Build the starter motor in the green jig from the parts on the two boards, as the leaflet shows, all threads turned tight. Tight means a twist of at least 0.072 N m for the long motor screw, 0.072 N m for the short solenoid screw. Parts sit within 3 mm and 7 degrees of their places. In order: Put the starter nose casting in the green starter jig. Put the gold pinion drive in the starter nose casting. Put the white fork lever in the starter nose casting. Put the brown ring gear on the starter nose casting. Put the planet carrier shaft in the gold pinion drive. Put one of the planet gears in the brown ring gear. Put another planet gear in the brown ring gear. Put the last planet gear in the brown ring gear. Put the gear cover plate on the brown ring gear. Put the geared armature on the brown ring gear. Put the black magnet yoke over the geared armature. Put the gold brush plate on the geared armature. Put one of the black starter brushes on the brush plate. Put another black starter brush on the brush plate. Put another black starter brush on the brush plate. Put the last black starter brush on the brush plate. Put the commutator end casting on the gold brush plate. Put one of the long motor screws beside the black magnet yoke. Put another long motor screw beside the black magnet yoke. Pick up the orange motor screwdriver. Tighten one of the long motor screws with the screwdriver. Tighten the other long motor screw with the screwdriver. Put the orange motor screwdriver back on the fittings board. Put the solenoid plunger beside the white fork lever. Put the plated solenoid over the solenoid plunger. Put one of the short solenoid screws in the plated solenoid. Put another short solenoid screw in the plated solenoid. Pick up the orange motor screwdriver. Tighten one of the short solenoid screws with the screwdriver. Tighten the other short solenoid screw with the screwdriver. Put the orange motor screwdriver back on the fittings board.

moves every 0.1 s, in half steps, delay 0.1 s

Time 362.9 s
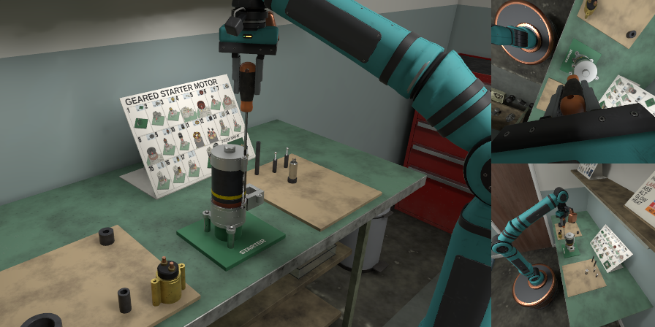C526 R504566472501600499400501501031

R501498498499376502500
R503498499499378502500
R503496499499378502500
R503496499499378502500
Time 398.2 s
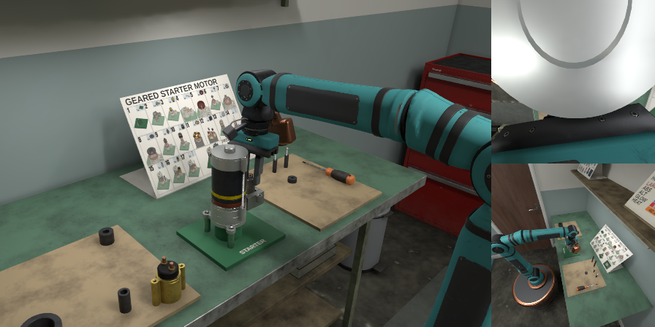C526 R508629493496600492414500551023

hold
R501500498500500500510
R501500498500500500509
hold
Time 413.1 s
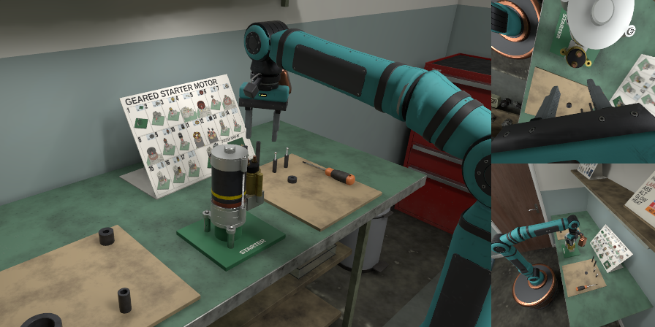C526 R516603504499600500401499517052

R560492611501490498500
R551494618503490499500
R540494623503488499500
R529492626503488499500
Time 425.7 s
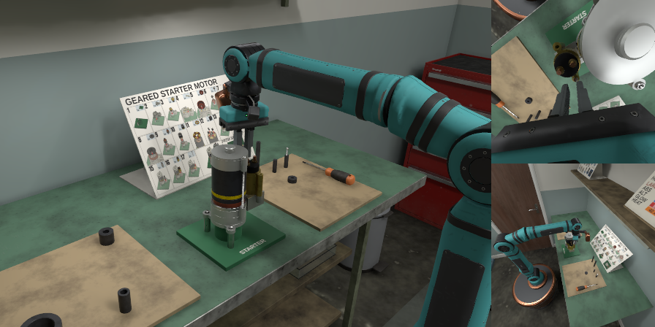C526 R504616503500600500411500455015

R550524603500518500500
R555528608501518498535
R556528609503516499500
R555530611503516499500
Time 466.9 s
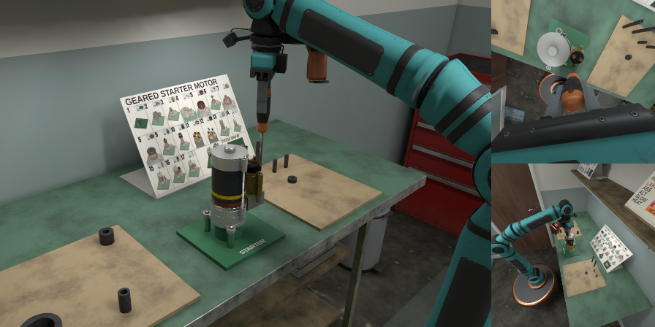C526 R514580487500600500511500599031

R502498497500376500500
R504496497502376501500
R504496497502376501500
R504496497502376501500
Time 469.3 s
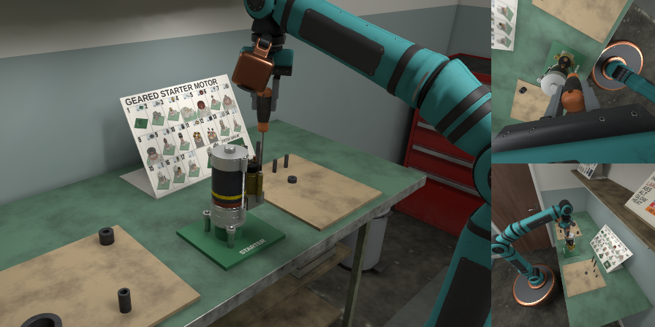C526 R514580487500600500599500489031

R503508499
R503506499
hold
hold
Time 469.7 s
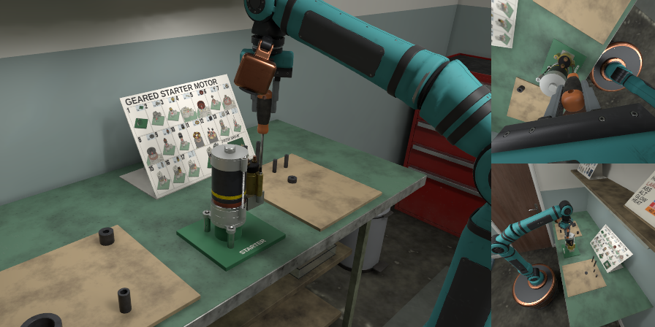C526 R514581487500600500600500490031

hold
R501500498501546498500
R504500497501590498500
R504500497500620500500
R504500497500626500500
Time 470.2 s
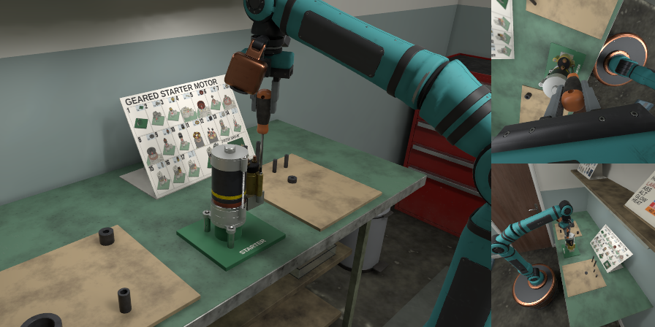C526 R514581487501600500594499465031

R504500497500628500500
R502500497501626498500
R503500495501626498500
R503500495501626498500
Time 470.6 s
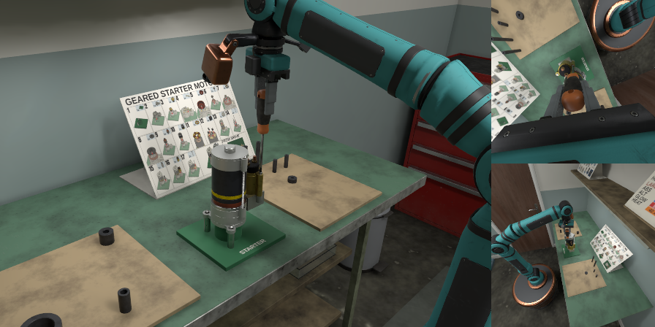C526 R514581487500600500539500408031

R505500496500628500500
R502500497500628500500
R502500497500628500500
R500500496499626497500
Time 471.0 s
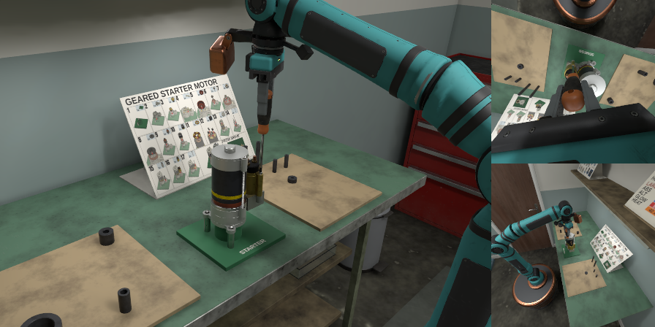C526 R514581487499600500459500409031

R500500496499626497500
R499500497498626499500
R499500497498626499500
R499500497498626499500
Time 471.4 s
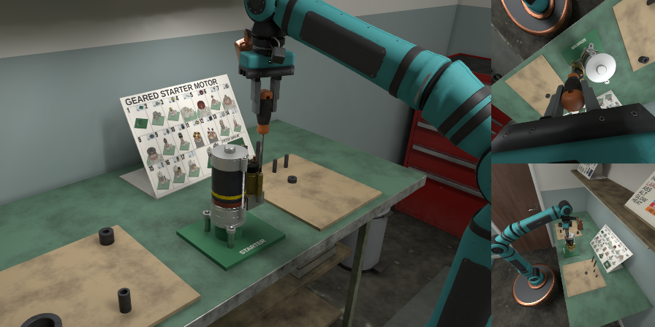C526 R514581487500600500405500468031

R499500497500626500500
R499500497500628500500
R501500498500628500500
R500500500498626499500
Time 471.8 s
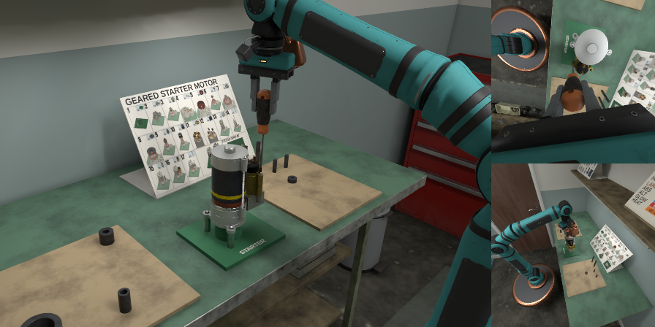C526 R514581487500600501412500547031

R500500500498624499500
R500500500500626500500
R501500498500626500500
R501500498500618500500
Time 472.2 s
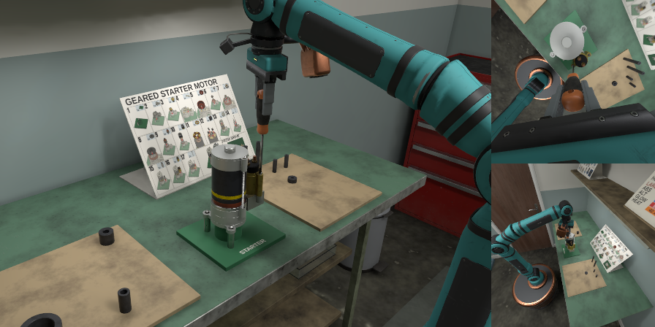C526 R514581487501600500475500597031

R501494498500578500500
R501490498500524500500
R501488498499458502500
R504492497499410502500
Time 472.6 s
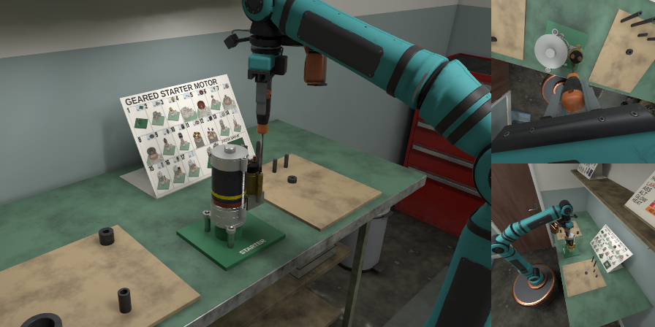C526 R514580487501600500527500596031

R502496497500384500500
R502498497500378500500
R502498497500376500500
R504498497500376500500
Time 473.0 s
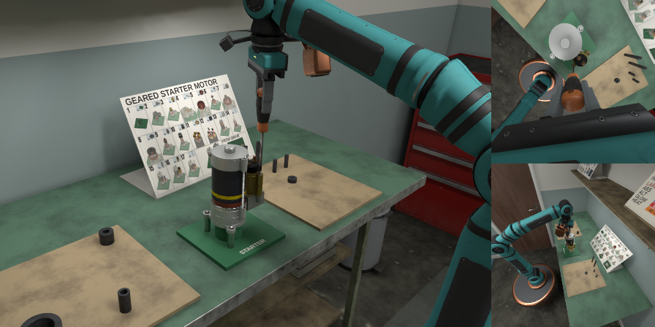C526 R514580487500600500462500593031

R504496497500376500500
R504496497500376500500
R504496497500374500500
R504498497501374503500
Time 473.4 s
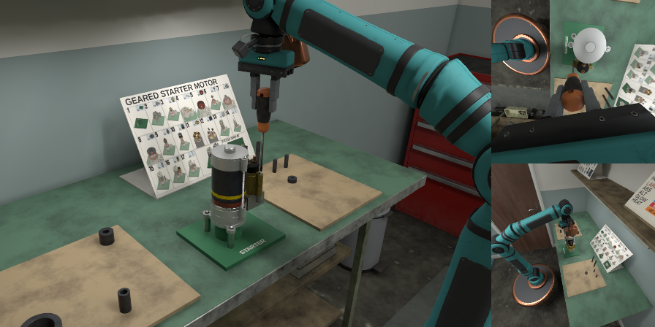C526 R514580487501600500407501536031

R503498499499376502500
R503498499499376502500
R503498499500376500500
R503498499499374502500
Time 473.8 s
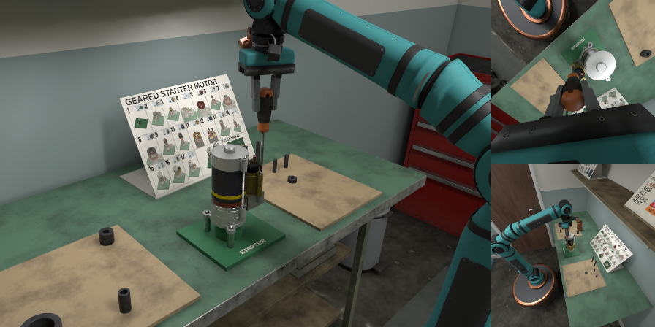C526 R514580487501600500410501457031

R503496499499376502500
R503496499500376500500
R503498499500376500500
R503498499500376500500
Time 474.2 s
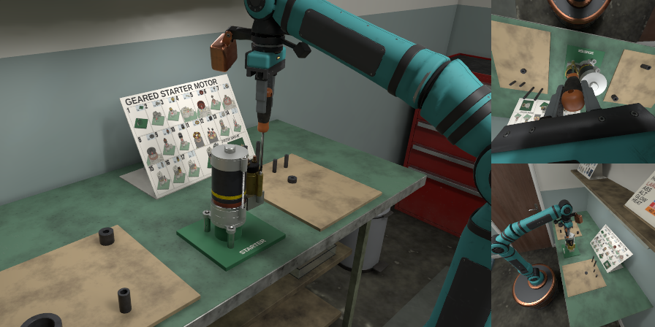C526 R514580487500600500470500405031

R502498501497376501500
R502498501498374499500
R502498501498374499500
R501496498500376500500
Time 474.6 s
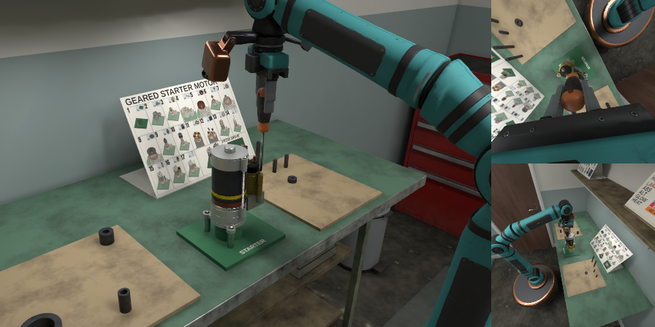C526 R514580487500600500549500413031

R501496498500376500500
R501498498500382500500
R500500500498420499500
R500500500498464499500
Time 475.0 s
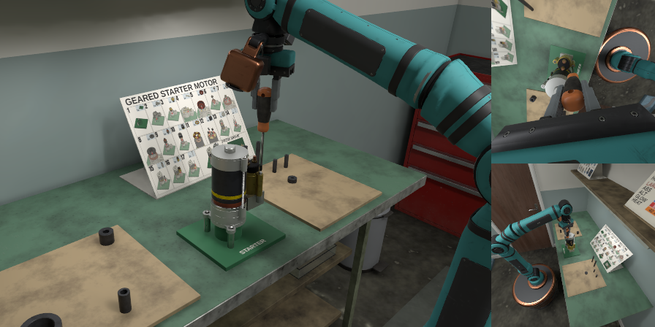C526 R514580487500600500597500475031

R501504498
R501508498
hold
hold
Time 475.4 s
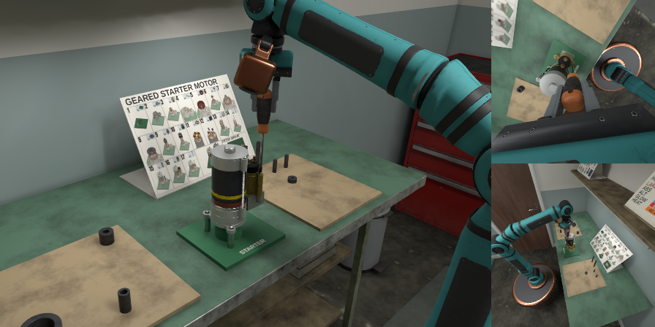C526 R514581487500600500600500490031

hold
R503500499500544500500
R504500497500590500500
R504500497502620501500
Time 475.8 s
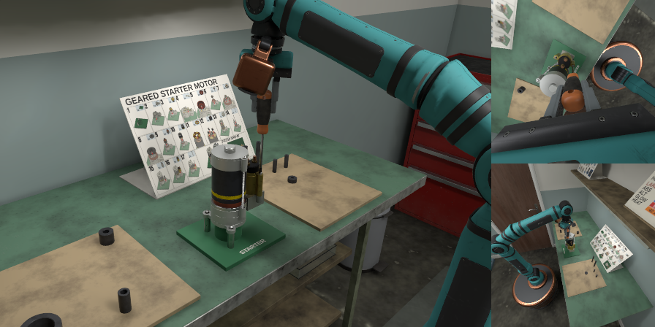C526 R514581487500600500599500483031

R504500497501626498500
R504500497500628500500
R504500497500628500500
R505500496501626498500
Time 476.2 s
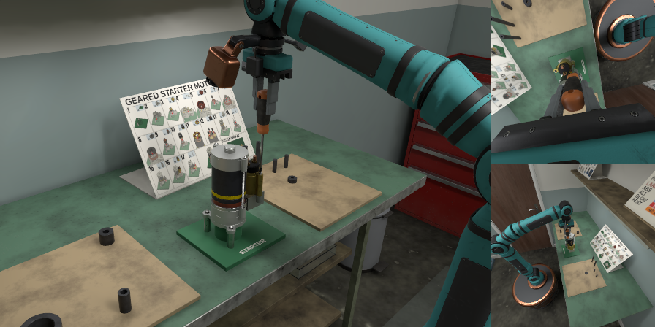C526 R514581487500600500557500418031

R503500495501626498500
R502500497501626498500
R502500497501628498500
R502500497500628500500
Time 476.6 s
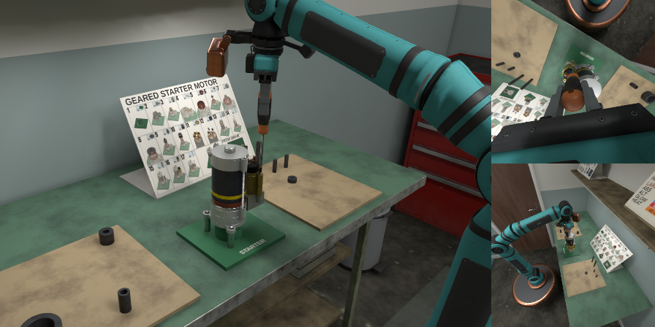C526 R514581487500600500479500402031

R502500497501626498500
R500500496501626498500
R499500497499626497500
R499500497498628499500
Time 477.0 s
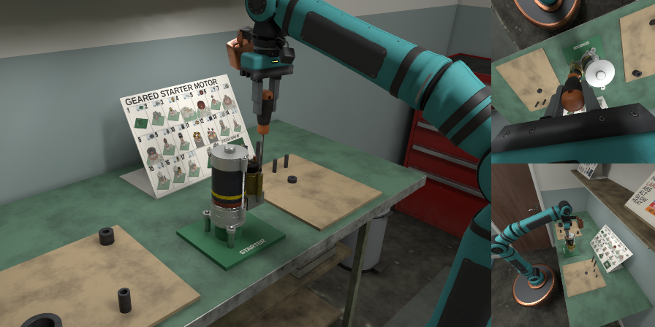C526 R514581487500600500414500449031

R501500498498626499500
R499500497500626500500
R499500497498626499500
R499500497498626499500
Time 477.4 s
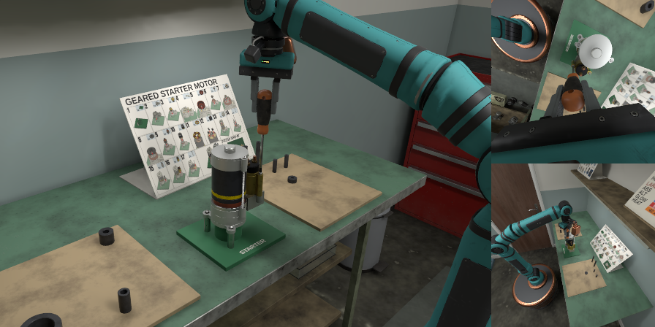C526 R514581487500600500404500528031

R500500500498626499500
R501500498500626500500
R500500500500628500500
R500500500500628500500
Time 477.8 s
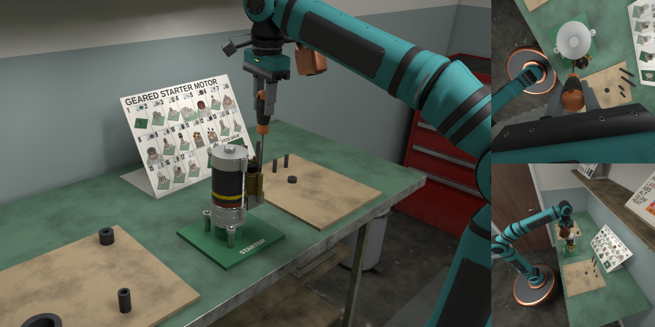C526 R514581487500600500455500589031

R500500500498618499500
R501494498500578500500
R501490498499524502500
R502488497499460502500
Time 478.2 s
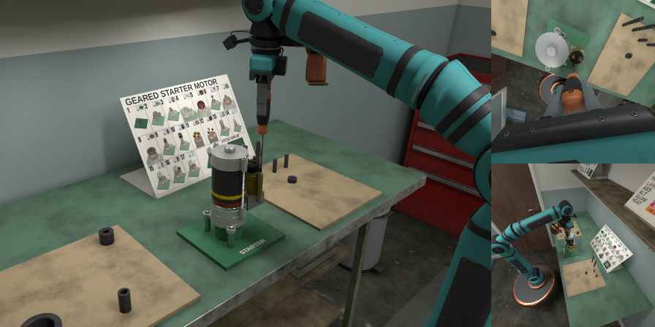C526 R514581487501600500526500597031

R501492498499410502500
R502496497500384500500
R504498497500376500500
R504498497500376500500
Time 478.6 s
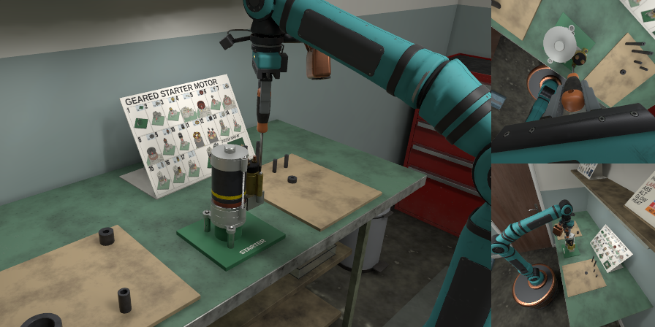C526 R514580487500600499481501598031

R504498497500376500500
R502496497502376501500
R502496497502376501500
R504496497502376501500
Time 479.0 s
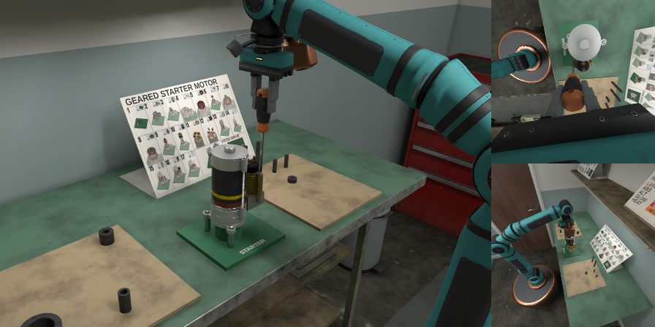C526 R514580487501600499416501554031

R504498497500376500500
R504498497500374500500
R503498499499374502500
R503498499499376502500
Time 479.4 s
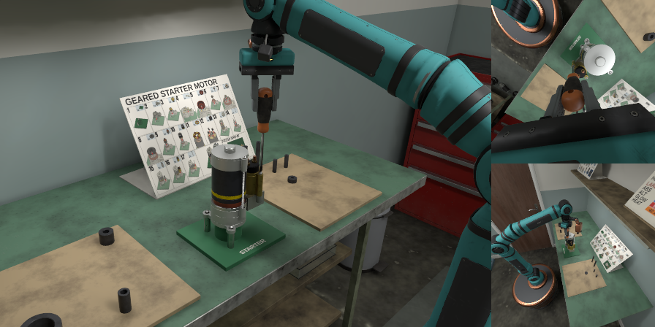C526 R514580487501600500403501476031

R504498500500376500500
R503498499500376500500
R503496499498376499500
R502496501497376501500
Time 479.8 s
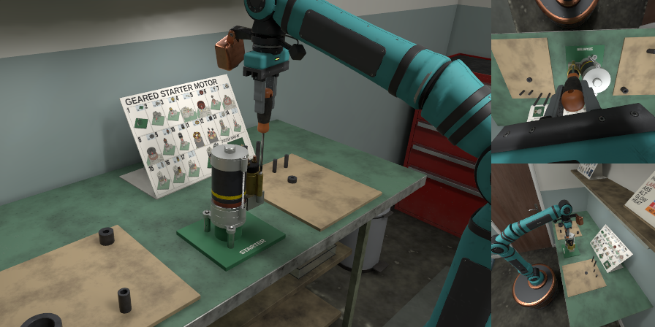C526 R514580487500600501451501413031

R502498501497376501500
R502498501499374502500
R503498499500374500500
R503496499500376500500
